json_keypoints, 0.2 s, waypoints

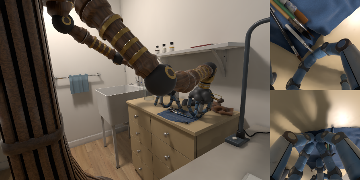R 712 -267 168, 0 24 -97, -70 69 17, 12, tips 0 -16 179, 15 0 179, 0 16 179, -15 0 179. L 683 -39 162, 0 0 -100, -99 -12 0, 0, tips 0 9 162, 125 0 173, 0 -9 162, -123 0 174. Base. Camera 0 -781 494, 48 86 -18, 86 -50 -7
{"right": {"points": [711.6, -296.1, 284.8, 723.4, -277.8, 165.7, 700.9, -255.7, 171.1], "thumb": [0.0, -15.7, 178.8], "index": [15.3, 0.0, 178.9], "middle": [0.4, 15.9, 178.7], "ring": [-15.5, -0.2, 179.2]}, "left": {"points": [682.3, -39.2, 282.1, 672.8, -40.0, 162.1, 692.6, -37.6, 162.2], "thumb": [0.0, 8.8, 162.2], "index": [124.9, 0.0, 172.7], "middle": [0.1, -9.0, 161.8], "ring": [-122.9, -0.4, 173.7]}, "base": [0.0, 0.0, 0.000]}

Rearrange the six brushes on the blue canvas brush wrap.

{"right": {"points": [711.6, -296.2, 283.4, 724.8, -279.1, 164.0, 699.5, -254.2, 170.2], "thumb": [0.0, -19.4, 180.7], "index": [16.0, 0.0, 179.2], "middle": [0.4, 16.0, 178.7], "ring": [-15.4, -0.2, 179.2]}, "left": {"points": [682.4, -31.7, 282.2, 672.7, -32.1, 162.2, 692.6, -30.2, 162.2], "thumb": [0.0, 6.7, 159.8], "index": [121.0, 0.0, 174.6], "middle": [0.0, -4.8, 159.0], "ring": [-120.9, -0.4, 174.8]}, "base": [0.2, -0.1, 0.000]}
